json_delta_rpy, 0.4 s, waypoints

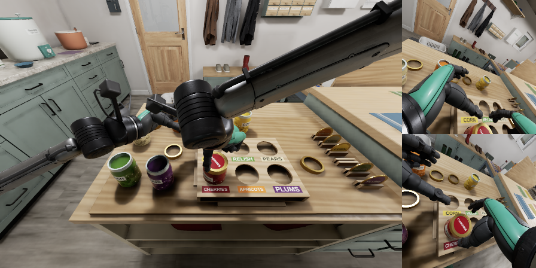R 412 -41 153, 3 0 -100, 84 -54 2, 83, tips 14 -1 124, 23 98 126, 6 96 126, -10 42 57, -22 40 52. L 507 46 201, 18 -92 -36, -98 -19 -1, 96, tips 15 13 123, 21 -106 124, 4 -106 126, -13 -107 122, -28 -105 102. Base. Head 0 30. Camera 179 0 434, 75 0 -67, 0 -100 0

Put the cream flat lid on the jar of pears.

{"right": {"position": {"x": 0.1, "y": 0.1, "z": 13.4}, "rotation": {"roll": -0.2, "pitch": 0.1, "yaw": -0.6}, "thumb": {"thumb_x": 0.4, "thumb_y": -2.3, "thumb_z": -0.1}, "index": {"index_x": 0.0, "index_y": -2.4, "index_z": 0.0}, "middle": {"middle_x": 0.0, "middle_y": -0.3, "middle_z": 0.0}, "ring": {"ring_x": 0.0, "ring_y": -2.1, "ring_z": 8.1}, "little": {"little_x": 0.5, "little_y": -1.3, "little_z": 6.6}}, "left": {"position": {"x": -0.1, "y": 0.6, "z": -0.9}, "index": {"index_x": -0.1, "index_y": 0.2, "index_z": 0.6}, "middle": {"middle_x": 0.1, "middle_y": -0.2, "middle_z": 0.0}, "ring": {"ring_x": 0.1, "ring_y": 0.0, "ring_z": 0.0}, "little": {"little_x": -0.6, "little_y": -0.1, "little_z": 0.2}}, "base": {"forward": 0.0, "left": -0.1, "turn_left": 0.0}}
